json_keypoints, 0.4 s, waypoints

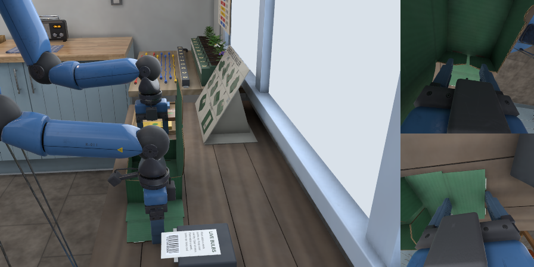R 497 -231 875, -1 5 -100, 7 -100 -5, 81. L 487 116 944, 2 1 -100, -100 -3 -2, 64. Base. Camera 535 -981 1447, 8 91 -41, 100 -9 -1
{"right": {"points": [497.2, -236.8, 994.4, 493.0, -180.5, 877.0, 500.1, -281.4, 872.0]}, "left": {"points": [485.2, 115.1, 1064.1, 445.2, 114.7, 943.4, 529.5, 117.2, 944.9]}, "base": [0.0, 0.0, 0.000]}

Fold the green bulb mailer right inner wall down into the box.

{"right": {"points": [487.0, -235.2, 994.1, 493.6, -177.8, 877.6, 500.8, -277.4, 871.9]}, "left": {"points": [486.7, 115.6, 1054.1, 444.0, 114.7, 934.1, 529.5, 117.1, 934.2]}, "base": [0.0, 0.1, 0.001]}
